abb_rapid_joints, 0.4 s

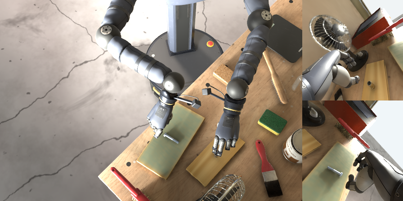R joints 93 32 -91 75 55 -89 87, 686 -252 105, 0 0 -100, 72 -70 0, 16, tips 17 25 106, 17 69 108, 6 43 74, -10 40 66, -21 39 60. L joints 84 -3 -73 35 57 -34 12, 809 -72 135, 39 -15 -91, -78 46 -42, 32, tips 15 -23 125, 23 -70 125, 6 -70 125, -10 -40 66, -22 -39 59. Torso joints 660. Camera 1116 -288 1342, -41 1 -91, 19 98 -8
T_ROB_R: MoveAbsJ [92.8,32.5,-91.0,75.1,55.3,-88.9,86.8], vmax, fine, tool0;
T_ROB_R: g_MoveTo 15.9;
T_ROB_R: Set_thumb [17.2,25.0,106.0];
T_ROB_R: Set_index [17.0,68.7,107.8];
T_ROB_R: Set_middle [6.0,43.3,73.9];
T_ROB_R: Set_ring [-10.0,40.3,66.2];
T_ROB_R: Set_little [-21.3,39.1,59.8];
T_ROB_L: MoveAbsJ [83.7,-3.3,-72.6,34.8,57.2,-34.0,12.4], vmax, fine, tool0;
T_ROB_L: g_MoveTo 32.1;
T_ROB_L: Set_thumb [15.1,-23.0,124.7];
T_ROB_L: Set_index [23.5,-70.4,125.0];
T_ROB_L: Set_middle [6.0,-69.9,124.9];
T_ROB_L: Set_ring [-9.9,-40.3,66.4];
T_ROB_L: Set_little [-21.6,-38.8,59.3];
Set_torso [659.7];

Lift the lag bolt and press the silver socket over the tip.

T_ROB_R: MoveAbsJ [93.8,32.5,-91.2,75.0,56.0,-89.2,86.4], vmax, fine, tool0;
T_ROB_R: Set_thumb [16.9,25.3,106.0];
T_ROB_R: Set_index [16.8,68.8,107.8];
T_ROB_R: Set_middle [6.5,43.5,74.1];
T_ROB_R: Set_ring [-10.0,40.3,65.6];
T_ROB_R: Set_little [-21.0,39.5,59.6];
T_ROB_L: MoveAbsJ [84.6,-3.4,-73.2,34.5,58.3,-34.3,12.3], vmax, fine, tool0;
T_ROB_L: g_MoveTo 32.2;
T_ROB_L: Set_thumb [15.2,-23.7,123.9];
T_ROB_L: Set_index [23.4,-70.5,124.9];
T_ROB_L: Set_middle [6.0,-70.0,124.9];
T_ROB_L: Set_ring [-9.9,-40.4,66.5];
T_ROB_L: Set_little [-21.4,-38.8,59.1];
Set_torso [613.8];
